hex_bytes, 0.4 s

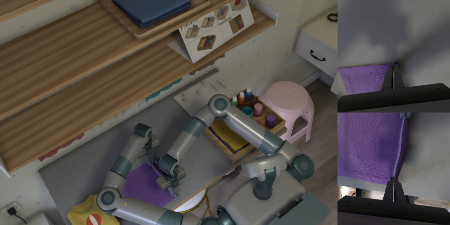R -112 1570 778, 0 100 0, 82 1 57, 4. L -228 1571 952, 1 100 -1, 82 0 57, 4. Base. Camera 1588, -7 78 63, 100 8 0

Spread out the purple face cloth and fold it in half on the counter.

7EF9C77D9800800800FFF7F69CB7D7800800800FFF800800800
